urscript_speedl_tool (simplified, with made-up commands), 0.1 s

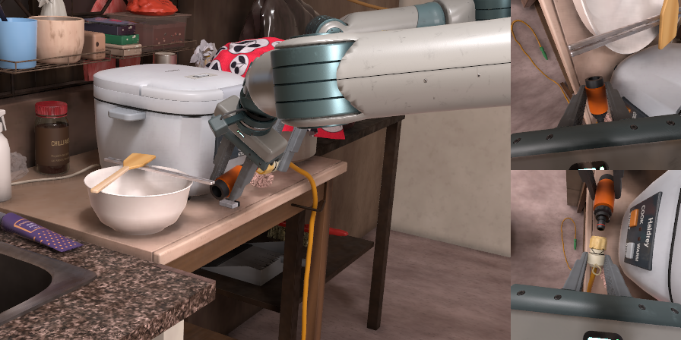R 57 384 1420, -33 94 -8, -78 -23 58, 32. L -32 402 1308, -25 82 52, -73 -51 45, 38. Camera 457, 1 27 96, 100 -5 0

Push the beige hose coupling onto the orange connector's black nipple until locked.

right: speedl(in_tool([0.000, 0.000, 0.000, 0.00, 0.00, 0.00]), a=5)
right: rq_move(255)
left: speedl(in_tool([0.000, 0.000, 0.000, 0.00, 0.00, 0.00]), a=5)
left: rq_move(198)
